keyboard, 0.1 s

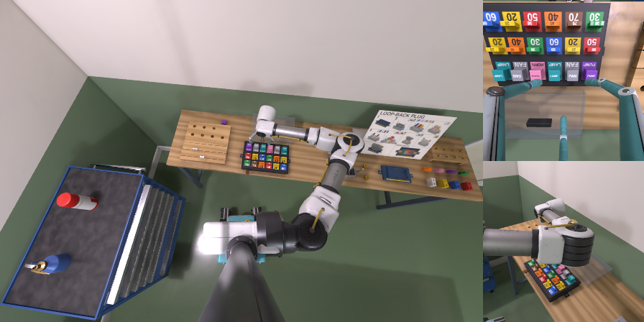R 119 1004 540, 1 99 12, -80 -6 60, 102, tips 0 -57 199, 50 29 199, -50 29 200. Base. Camera 1108, 0 93 36, 100 0 0

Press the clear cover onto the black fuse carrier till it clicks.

> d15 r3 w23
